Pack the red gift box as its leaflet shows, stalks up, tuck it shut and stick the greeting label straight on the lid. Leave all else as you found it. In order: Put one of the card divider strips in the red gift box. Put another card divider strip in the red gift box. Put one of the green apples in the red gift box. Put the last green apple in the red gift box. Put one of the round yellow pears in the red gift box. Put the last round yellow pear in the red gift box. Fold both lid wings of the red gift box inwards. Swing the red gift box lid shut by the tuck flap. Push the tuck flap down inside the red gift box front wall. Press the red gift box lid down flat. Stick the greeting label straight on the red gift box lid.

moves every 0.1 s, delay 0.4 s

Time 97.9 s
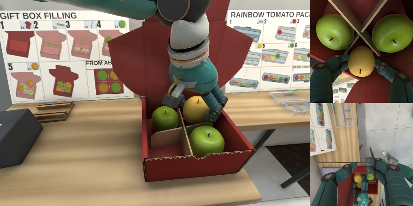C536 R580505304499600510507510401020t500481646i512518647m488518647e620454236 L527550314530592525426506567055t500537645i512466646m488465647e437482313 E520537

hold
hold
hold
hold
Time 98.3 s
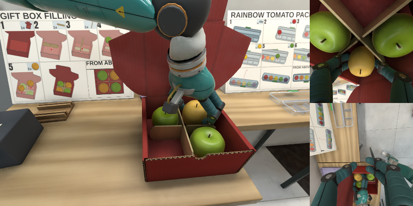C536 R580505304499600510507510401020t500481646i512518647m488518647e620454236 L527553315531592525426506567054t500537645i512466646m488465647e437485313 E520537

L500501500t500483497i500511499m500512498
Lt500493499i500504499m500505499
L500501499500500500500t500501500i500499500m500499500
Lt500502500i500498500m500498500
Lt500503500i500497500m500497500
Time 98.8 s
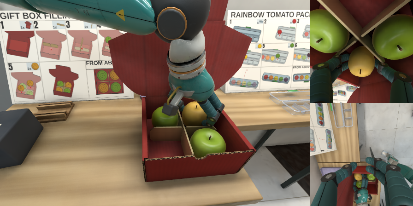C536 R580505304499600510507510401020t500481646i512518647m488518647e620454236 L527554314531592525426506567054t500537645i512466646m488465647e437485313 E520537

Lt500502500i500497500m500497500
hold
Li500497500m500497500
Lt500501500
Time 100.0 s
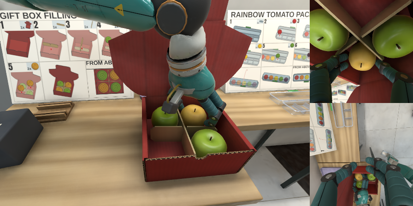C536 R580505304499600510507510401020t500481646i512518647m488518647e620454236 L527552314531592525426507567064t500542645i512461646m488461647e437485313 E520537

L473461478496512508500
L469463477495514510500e485466501
L467464476495515511500
L466464477495515511500
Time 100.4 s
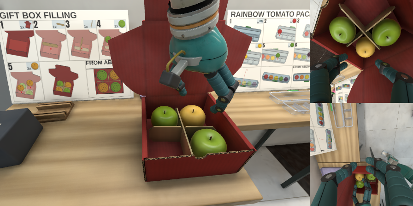C536 R580505304499600510507510401020t500481646i512518647m488518647e620454236 L526539311530592524427506569064t500541645i512461646m488459647e436476315 E520537

L466465480495516511500
L467465485495516511500
L467465498497516509500
L467466512499517506500
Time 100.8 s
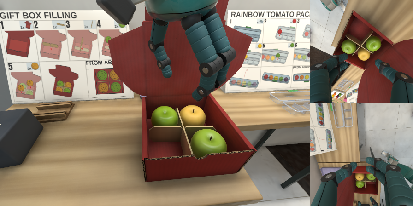C536 R580505304499600510507510401020t500481646i512518647m488518647e620454236 L513522301521597513441502581064t500541645i512460646m488460647e430463315 E520537

L468467525501517504500
L469469532502517503500
L472473537502517502500
L476477540502518502500
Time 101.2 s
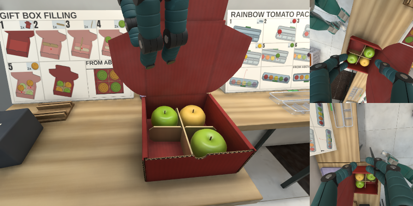C536 R580505304499600510507510401020t500481646i512518647m488518647e620454236 L497505295508600504465499594064t500541645i512460646m488460647e422452313 E520537

L484485542502518503500
L493495542502518504500
L505506542502518506500
L514514543502518507500e529507514
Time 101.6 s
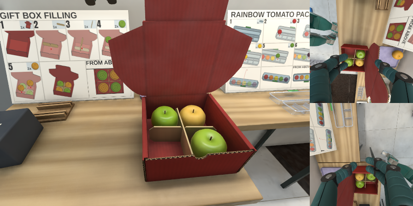C536 R580505304499600510507510401020t500481646i512518647m488518647e620454236 L484493309506600504490497599064t500541645i512460646m488460647e408446308 E520537

L520521543502518507500e535508515
L522524544502518507500
L524526543502518507500
L525526543502518507500
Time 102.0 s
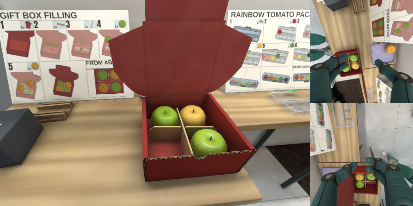C536 R580505304499600510507510401020t500481646i512518647m488518647e620454236 L483492327501600504517496598064t500541645i512460646m488460647e409447308 E520537

L525526544502518507500
L525526544503518507500
L524527543503518507500
L523527543503518507500
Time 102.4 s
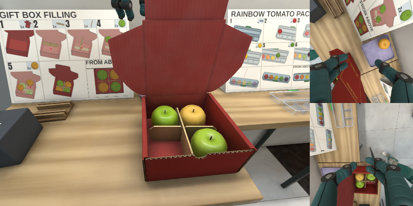C536 R580504304499600510507510401020t500481646i512518647m488518647e620453236 L491502346492600506542498591064t500541645i512460646m488460647e425451314 E520537

L516530538503518506500
L508534532504518505500
L496539525504518504500
L488542520505519502500
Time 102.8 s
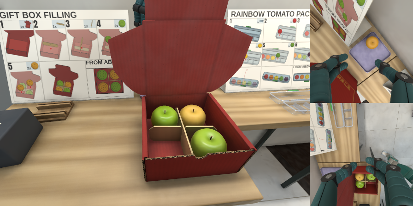C536 R580504304499600510507510401020t500481646i512518647m488518647e620453236 L501513364484598510564503577064t500541645i512460646m488460647e446457316 E520537

L485539515505516501500
L487531510503513501500
L493519505502508501500
L497510502501504500500
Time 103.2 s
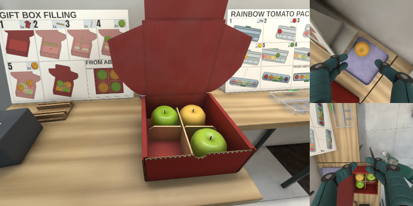C536 R580504304499600510507510401020t500481646i512518647m488518647e620453236 L502528377481596518582506557064t500541645i512460646m488460647e461464314 E520537

hold
hold
hold
L500510500t500507500i500493500m500494500
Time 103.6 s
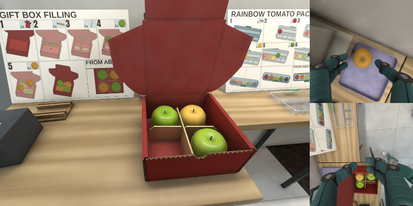C536 R580504304499600510507510401020t500481646i512518647m488518647e620453236 L498539380483595524590505543064t500541645i512460646m488460647e456470314 E520537

L499521499
L499526499
L500524500
L500523500
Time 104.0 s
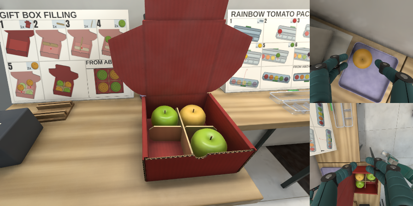C536 R580504304499600510507510401020t500481646i512518647m488518647e620453236 L497540381483595525590505543064t500541645i512460646m488460647e455471314 E520537

L500522499
L500514500
hold
hold
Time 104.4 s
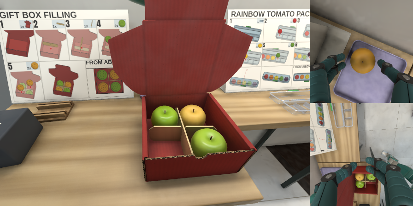C536 R580504304499600510507510401020t500481646i512518647m488518647e620454236 L497551381483595525590505543076t500547645i512454646m488454647e457476313 E520537

hold
Lt500491500i500509500m500508500
Lt500487500i500513500m500512500
Lt500500501i500513500m500512500
Lt500499500i500500501m500500499
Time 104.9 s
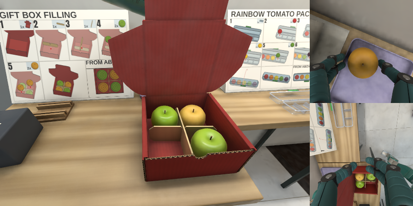C536 R580504304499600510507510401020t500481646i512518647m488518647e620453236 L497555380483595525590505543076t500548645i512454646m488454647e459480312 E520537

Lt500491499i500504500m500503500
Lt500480497i500507499m500507499
Lt500478496i500513498m500512499
Lt500481496m500513498
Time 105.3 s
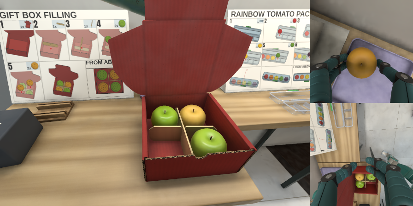C536 R580504304499600510507510401020t500481646i512518647m488518647e620453236 L497555380483595525590505543065t500544646i512462646m488462647e459480312 E520537

Lt500479496i500519497m500518497
hold
hold
hold
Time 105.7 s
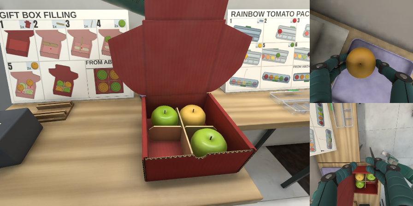C536 R580505304499600510507510401020t500481646i512518647m488518647e620453236 L497555381483595525590505543061t500539645i512461647m488461647e459480312 E520537

L500493500
L500485499
L501473498501499500500
L504465495501498500500
L512462483504492501500
L519464471506486502500
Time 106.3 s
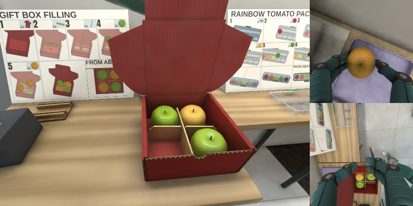C536 R580505304499600510507510401020t500481646i512518647m488518647e620453236 L497554380483595525590505543057t500538645i512463647m488463646e459479312 E520537

L520467466508484503500
L514469466507483502500
L498475468503482500500
L480480471499482497500
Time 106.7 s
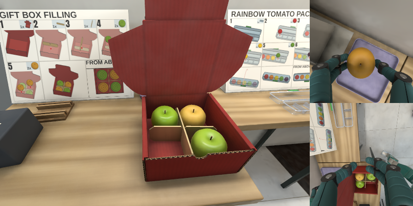C536 R580504304499600510507510401020t500481646i512518647m488518647e620453236 L500540375480594528586504550057t500538645i512463647m488463646e454471315 E520537

L464486473496482494500
L454490474494483493500
L450492474494483492500
L450492474494482492500
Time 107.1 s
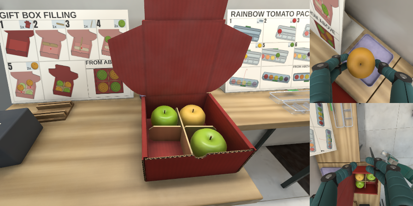C536 R580505304499600510507510401020t500481646i512518647m488518647e620453236 L502527362472591529571500570057t500538645i512463647m488463646e453463315 E520537

L451494472493482493500
L454497470493483494500
L459502466495482496500
L463507462497481499500
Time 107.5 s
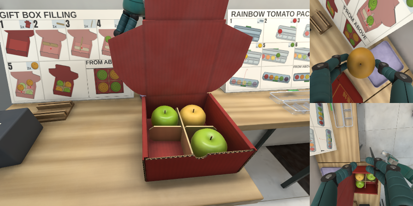C536 R580504304499600510507510401020t500481646i512518647m488518647e620453236 L484523350476596517551498586057t500538645i512463647m488463646e431460316 E520537

L469511457498481502500
L477513455499481504500
L488512456499481504500
L499508458499481503500e499501499
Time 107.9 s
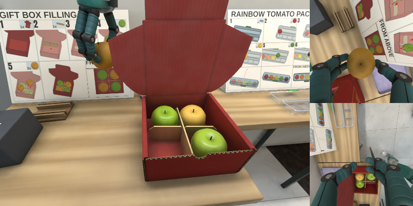C536 R580504304499600510507510401020t500481646i512518647m488518647e620453236 L465522337480598505527500596057t500538645i512463647m488463646e409459310 E520537

L512503461500481502500
L523499464500480501500
L532497466500480501500
L538495468500481501500
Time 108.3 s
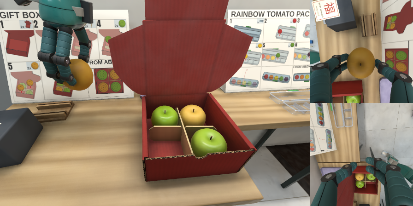C536 R580504304499600510507510401020t500481646i512518647m488518647e620454236 L457528318475597498499501600057t500538645i512463647m488463646e399459305 E520537

L541496471501481500500
L542498475501480500500
L544501482499480500500
L545506488497481500500e541509508
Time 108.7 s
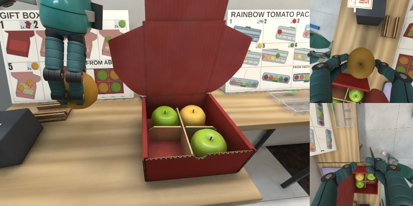C536 R580505304499600510507510401020t500481646i512518647m488518647e620454236 L468527302475597493471500596057t500538645i512463647m488463646e406462309 E520537

L547510494496481500500
L547512499496482499500
L541512501497485499500
L531509501498488499500
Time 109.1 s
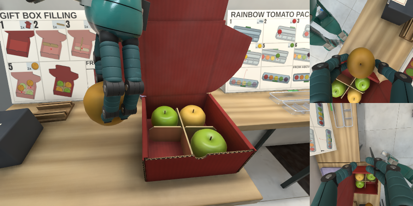C536 R580505304499600510507510401020t500481646i512518647m488518647e620454236 L486527293478596486445500584057t500538645i512463647m488463646e424466314 E520537

L518505501499493499500
L508502501499497499500
hold
hold
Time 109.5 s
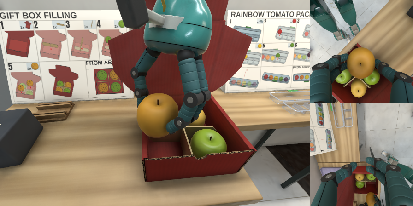C536 R580505304499600510507510401020t500481646i512518647m488518647e620454236 L505533291482595476427504568057t500538645i512463647m488463646e440471316 E520537

hold
L501511500501504500500
L502523501501508500500
L502530501500507500500
L502529502500504500500
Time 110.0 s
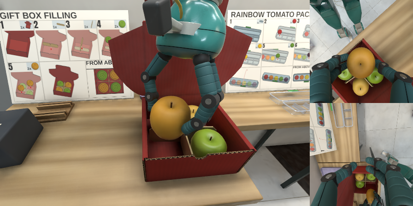C536 R580505304499600510507510401020t500481646i512518647m488518647e620454236 L508534292484595474423505564057t500538645i512463647m488463646e444473315 E520537

L500528500500502500500
L500524500
L500519500
L500514499
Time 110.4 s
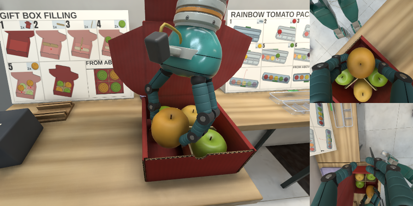C536 R580505304499600510507510401020t500481646i512518647m488518647e620454236 L509542292482595476429504570057t500538645i512463647m488463646e446477315 E520537

L500507499
hold
hold
L500499500500500500500
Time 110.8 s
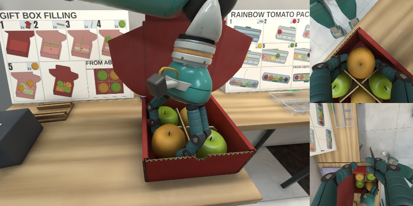C536 R580505304499600510507510401020t500481646i512518647m488518647e620454236 L509552292482595476430505571057t500538645i512463647m488463646e447483313 E520537

hold
hold
hold
L500500500t500483497i500514497m500513498
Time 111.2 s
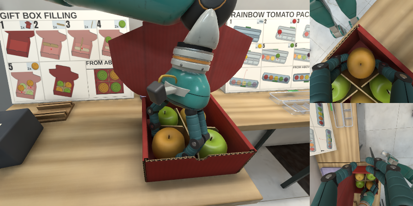C536 R580505304499600510507510401020t500481646i512518647m488518647e620454236 L509554292482595476430505571057t500538645i512464647m488464646e447484313 E520537

Lt500493499i500506499m500505500
Lt500501500i500499500m500499500
Lt500502500i500498500m500498500
Lt500502500i500497500m500497500
Lt500502500i500497500m500497500
Li500496500
Li500496500m500497500
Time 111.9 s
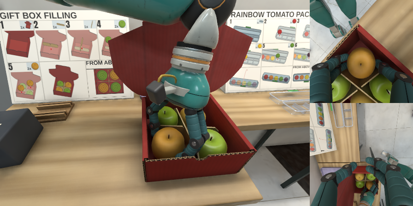C536 R580505304499600510507510401020t500481646i512518647m488518647e620454236 L509554292482595476430505571059t500539645i512463647m488463647e446483313 E520537

L501500499i500495500
Lm500497500
L501499499i500495500
L501491499i500495500
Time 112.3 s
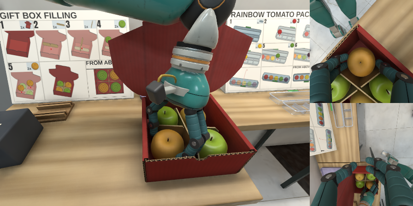C536 R580505304499600510507510401020t500481646i512518647m488518647e620454236 L509554292482595476430505571064t500542645i512462647m488461647e446483313 E520537

L501482499i500494500
L500471499m500500499
L499464499m500501500
L497460502501503500500i500501500
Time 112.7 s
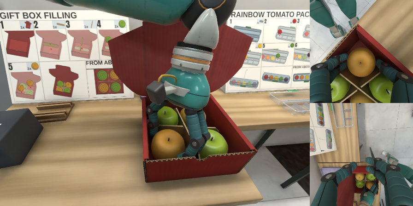C536 R580505304499600510507510401020t500481646i512518647m488518647e620454236 L509554292482595476430505571065t500542645i512461647m488459647e447483313 E520537

L495459503503507499500
L493463504505511498500i500503500
L491469505506515497500
L490473506506517497500
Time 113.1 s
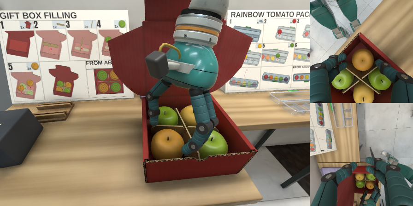C536 R580505304499600510507510401020t500481646i512518647m488518647e620454236 L509543292482595476430505571068t500543645i512456647m488458646e446477314 E520537

L490473506507517497500
L489473506507517497500
L489473506507517497500
L489474506507518497500
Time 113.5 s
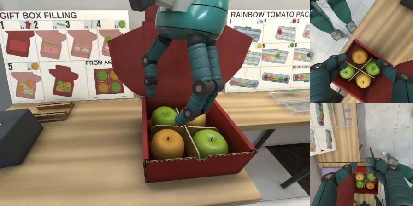C536 R580505304499600510507510401020t500481646i512518647m488518647e620454236 L506527294483597485442502581067t500543645i512458647m488459646e443467316 E520537

L489474506507518496500
L489475506507516497500
L490477505506515497500
L494484503504510498500
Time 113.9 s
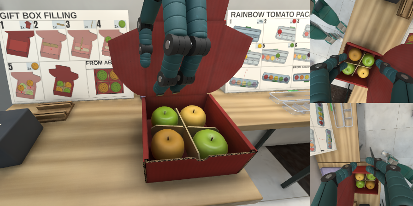C536 R580505304499600510507510401020t500481646i512518647m488518647e620454236 L501515297485599500464495593067t500543645i512459647m488459646e438459316 E520537

L497492502502505499500
hold
hold
hold
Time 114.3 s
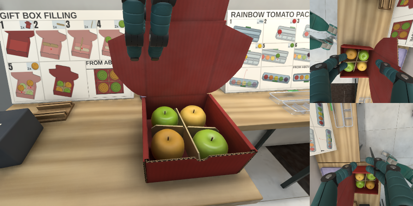C536 R580505304499600510507510401020t500481646i512518647m488518647e620454236 L498506299491599511485488598067t500543645i512459647m488459646e431452315 E520537

B499499502
B496495508
B491489517
B486482528
B481476538
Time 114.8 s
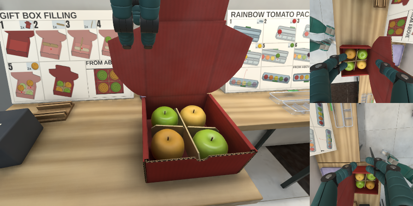C536 R580505304499600510507510401020t500481646i512518647m488518647e620454236 L496502300494599514492485599067t500543645i512459647m488459646e429451315 E520537

L501499498 B477471545
B474467551
B473464554
B472463556
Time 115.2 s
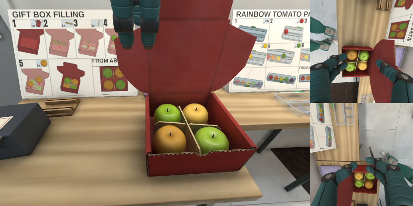C536 R580505304499600509507509401020t500481646i512518647m488518647e620454235 L496503300494599514492485599067t500543645i512459647m488459646e430451314 E520537

B473464556
B474466553
B476469548
B479473541
